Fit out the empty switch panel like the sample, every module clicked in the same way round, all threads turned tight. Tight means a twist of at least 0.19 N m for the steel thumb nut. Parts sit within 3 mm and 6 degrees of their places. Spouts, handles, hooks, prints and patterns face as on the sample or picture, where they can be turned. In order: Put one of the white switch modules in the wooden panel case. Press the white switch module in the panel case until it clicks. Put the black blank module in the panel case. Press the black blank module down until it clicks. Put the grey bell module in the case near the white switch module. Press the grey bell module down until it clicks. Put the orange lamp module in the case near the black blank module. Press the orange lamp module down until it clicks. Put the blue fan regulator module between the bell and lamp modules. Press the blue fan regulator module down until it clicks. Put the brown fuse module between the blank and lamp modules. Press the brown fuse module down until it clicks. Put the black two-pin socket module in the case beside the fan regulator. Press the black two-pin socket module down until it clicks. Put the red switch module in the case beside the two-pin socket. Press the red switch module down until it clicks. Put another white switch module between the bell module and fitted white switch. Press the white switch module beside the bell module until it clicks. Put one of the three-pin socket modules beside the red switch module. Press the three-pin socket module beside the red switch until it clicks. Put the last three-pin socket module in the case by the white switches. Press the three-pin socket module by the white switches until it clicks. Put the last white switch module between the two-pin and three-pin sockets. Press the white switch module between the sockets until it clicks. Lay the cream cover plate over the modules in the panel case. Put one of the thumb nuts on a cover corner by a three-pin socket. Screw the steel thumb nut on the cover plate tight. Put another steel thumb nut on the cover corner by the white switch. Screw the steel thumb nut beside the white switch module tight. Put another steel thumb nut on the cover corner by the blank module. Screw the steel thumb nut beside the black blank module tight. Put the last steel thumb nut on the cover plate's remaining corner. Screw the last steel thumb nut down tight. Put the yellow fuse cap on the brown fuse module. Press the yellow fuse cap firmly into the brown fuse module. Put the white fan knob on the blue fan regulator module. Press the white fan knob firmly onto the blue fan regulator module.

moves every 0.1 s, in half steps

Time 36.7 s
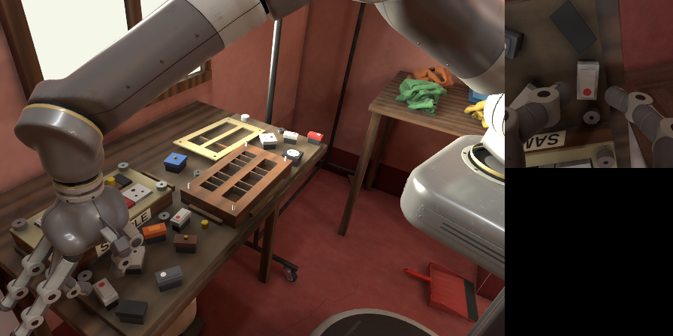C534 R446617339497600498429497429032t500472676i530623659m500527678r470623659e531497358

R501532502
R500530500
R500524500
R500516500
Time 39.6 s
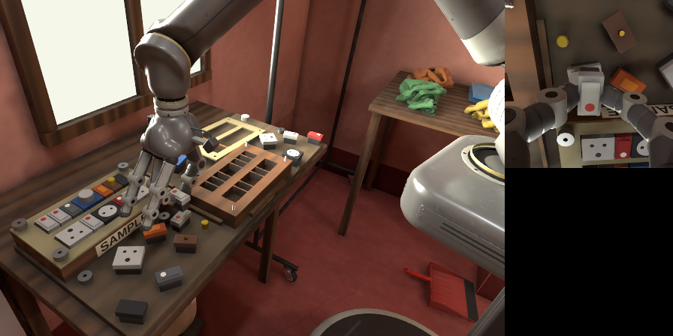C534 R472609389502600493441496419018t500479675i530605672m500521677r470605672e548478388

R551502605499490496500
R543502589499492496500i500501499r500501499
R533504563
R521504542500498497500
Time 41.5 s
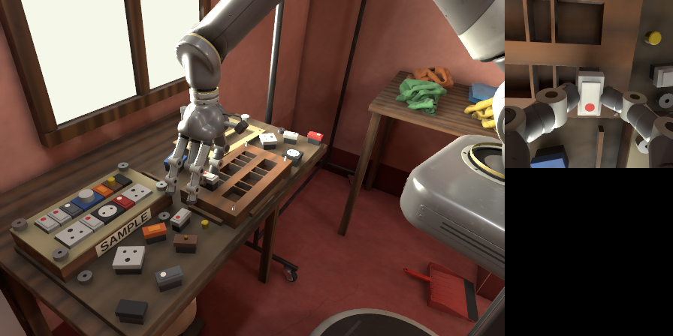C534 R483614412504600491447495415018t500479675i530595677m500521677r470595677e551479400

R498504501
R497504503501500502500
R500506500502500506500
R503508497505500509500
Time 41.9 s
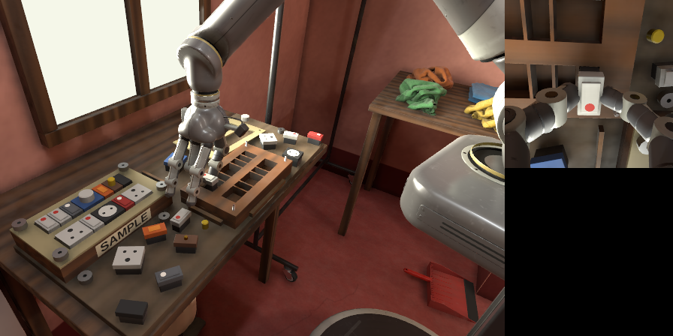C534 R482615412503600492447495415018t500479675i530595677m500521677r470595677e551479400

R506512498506500511500
R505518496506500508500
R503518497504500505500
R503514497
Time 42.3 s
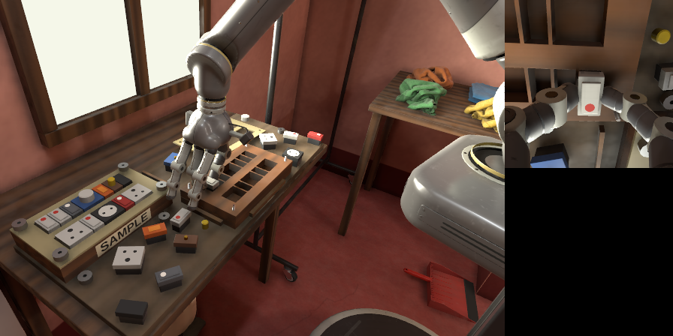C534 R483618412496600496447495415018t500480675i530595677m500521677r470595677e552478398

hold
hold
R500504500500498500500t500513495m500479492
R500502500t500505499m500492498
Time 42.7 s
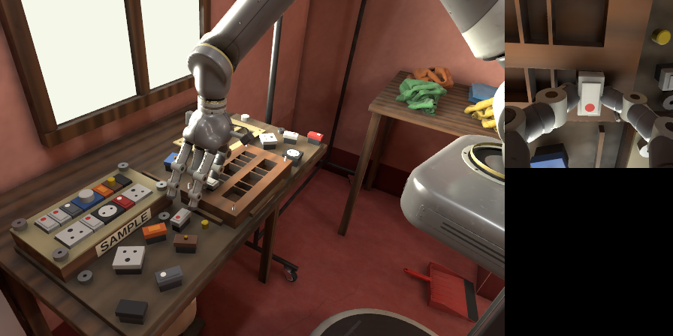C534 R483618412496600496448495415018t500479675i530595677m500521677r470595677e553477398

R502502499500498500500t500499500m500501500
R502502499t500498500m500502500
R500492500499498498500t500497500m500503500
R499480498t500496500m500503500
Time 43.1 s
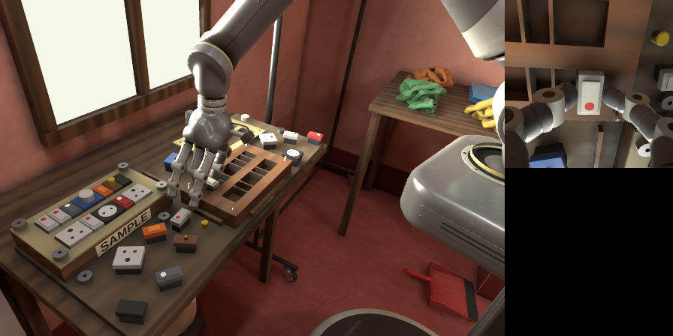C534 R483616411497600496449495414024t500476676i530595677m500524678r470595677e553477398

R497466493
R493460485502500499500t500497500i500504498m500501500r500504498
R484472474502502499500t500497500i500516491r500516491
R479488468502502499500i500522486m500501500r500522486
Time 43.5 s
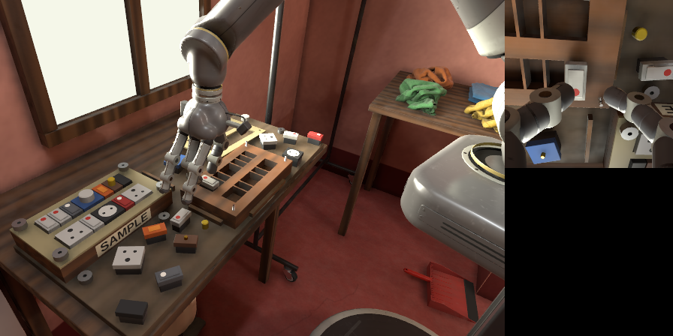C534 R481610407497600497448496415029t500473676i530603672m500525678r470603672e555474395

R484500474500502497500t500498500i500522486r500522486
R492506486i500515490r500515490
R496508495i500509493r500509493
R499512498i500504496r500504496
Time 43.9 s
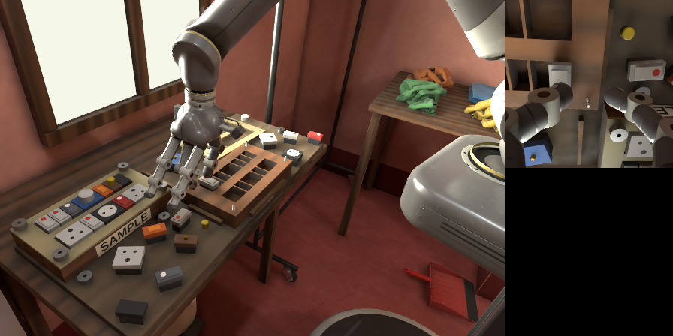C534 R479611404498600497447496415031t500472676i530621660m500526678r470621660e553475393

R501518502i500503497r500503497
R504524505
R505528503
R504536502t500496502
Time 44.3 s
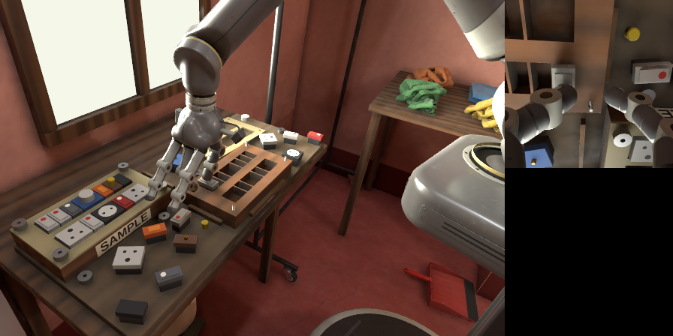C534 R479613405498600498447497415026t500477673i530624657m500526678r470624657e551477394

R502540499t500494503
R500542497t500492504
R500542497t500490505
Rt500488506
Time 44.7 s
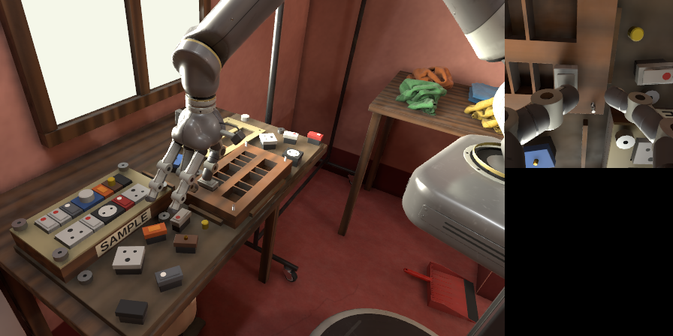C534 R479614406499600499447499415025t500478672i530624657m500526678r470624657e550477393

Rt500486507
Rt500485508
Rt500484508
R502536499t500485506
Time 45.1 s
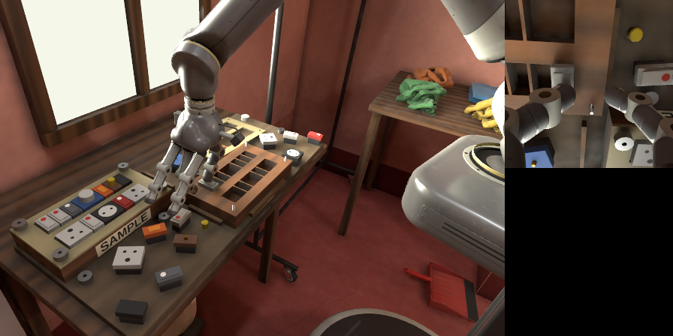C534 R479614405499600499447499415028t500475674i530624657m500526678r470624657e550478393

R502540499t500485506
R503542500t500485506
R503544500t500484506
hold
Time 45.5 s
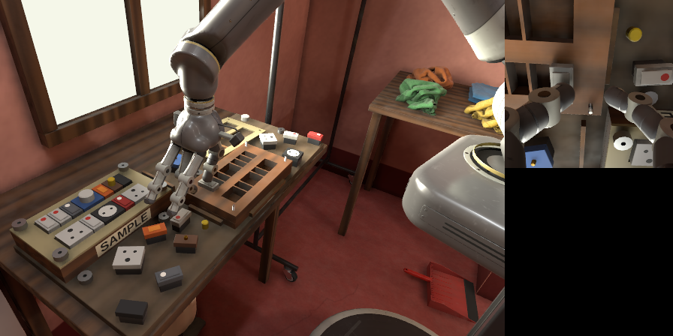C534 R479614405499600500447500415030t500473675i530624657m500526678r470624657e550478392

Rt500484505
Rt500483505
hold
Rt500479505m500504501
R505534503t500470503m500511500
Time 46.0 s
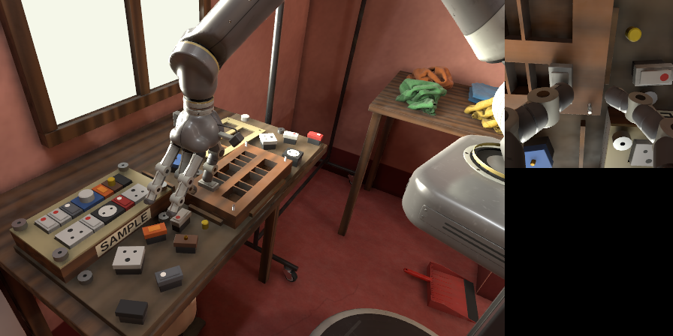C534 R479614405499600500447500415033t500472675i530624657m500528678r470624657e550478392

R505520503t500468503
R505502503t500468502m500508500
R507482502494504502500t500470501
R497470480495512504500t500492499
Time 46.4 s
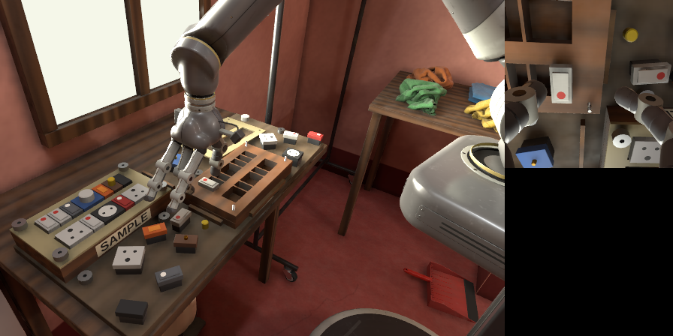C534 R479613405499600498447498416069t500445678i530624657m500537678r470624657e552476393

R485468450497520503500t500512498
R480482421500530500500t500518499
R473494403500540500500t500515499e483496431
R470500386500548500500
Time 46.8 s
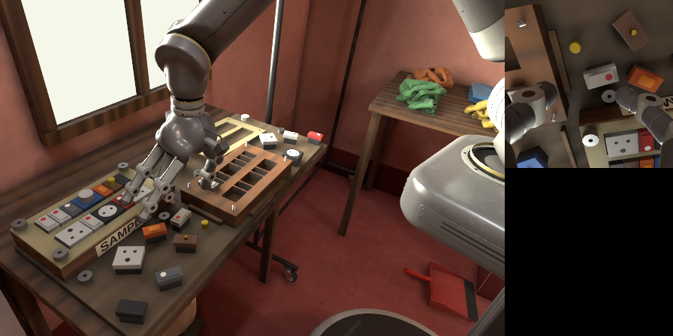C534 R474608386498600498426497433057t500457676i530624657m500537678r470624657e551474383

R467502375500554500500
R466502371500556500500
R465500367501556502500
R467502370501554502500
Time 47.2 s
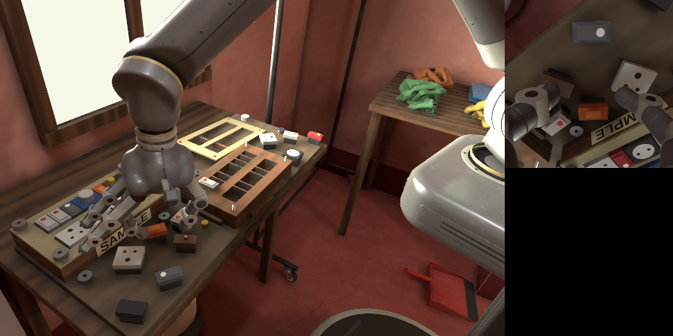C534 R467608357497600499405497470055t500459676i530624657m500537678r470624657e546477364

R468504377498552501500
R472512395498546501500t500501500
R476520409498538501500
R483522434498526501500
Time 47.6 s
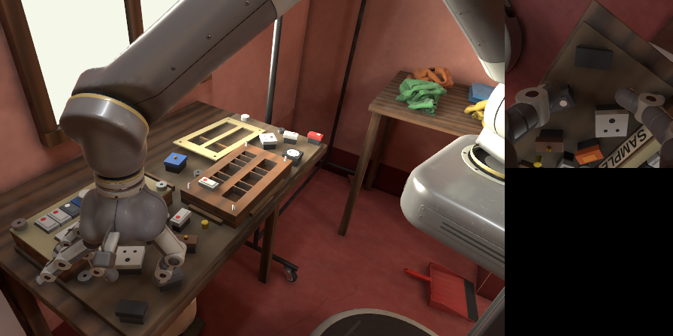C534 R461611334497600500400497503054t500460676i530624657m500537678r470624657e543484349

R490520459500516500500
R495512484500508500500
hold
R500500500
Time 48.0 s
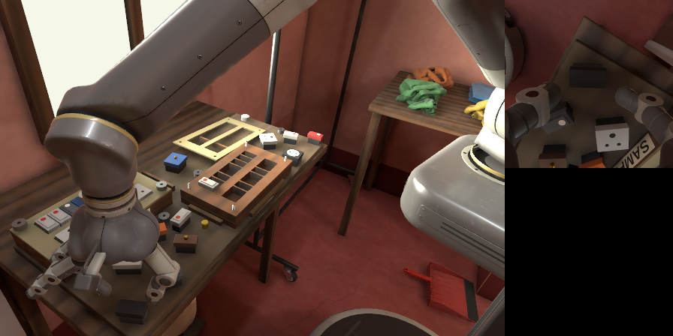C534 R460613331497600501400497508054t500460676i530624657m500537678r470624657e541487345

hold
hold
R500506500
R500514500
R500524500500500503500
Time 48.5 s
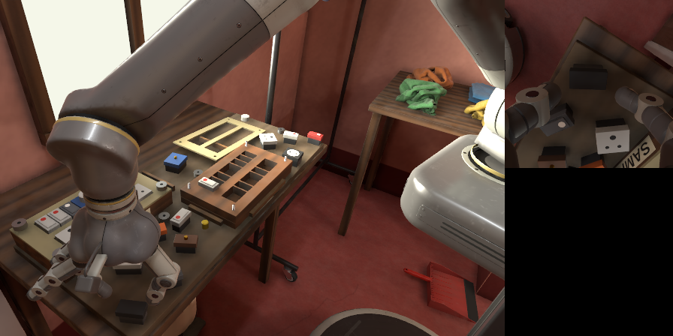C534 R460614331497600500400497508054t500460676i530624657m500537678r470624657e540488345

R500528500
R503530500
R501532502
R501526502
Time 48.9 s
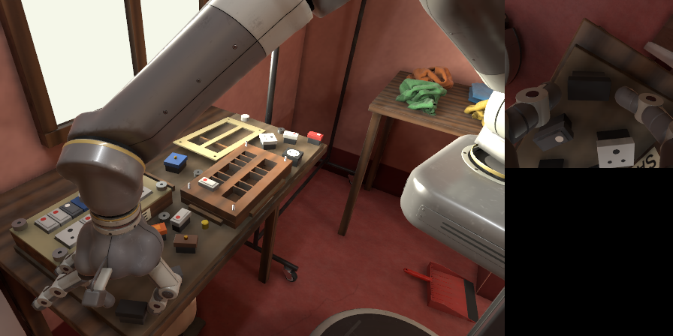C534 R460622331496600500400496508054t500460676i530624657m500537678r470624657e538491344

R500516500
hold
R500502500
hold
hold
